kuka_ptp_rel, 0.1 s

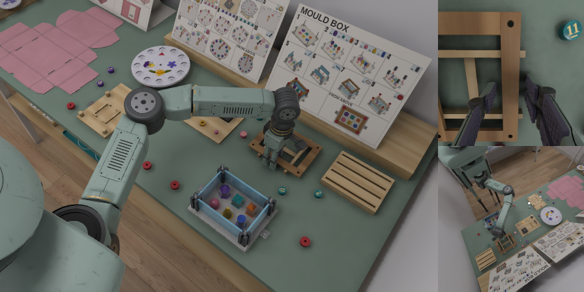R joints -19 100 97 80 79 85 40, 784 -208 24, 0 0 -100, -98 18 0, 44. Torso joints 618. Base. Camera 133 -368 987, 51 28 -81, 48 -88 0

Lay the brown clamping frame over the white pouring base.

PTP_REL {A1 0.02, A2 0.00, A3 0.00, A4 -0.03, A5 -0.03, A6 0.05, A7 0.01}
GRIP(4.0)
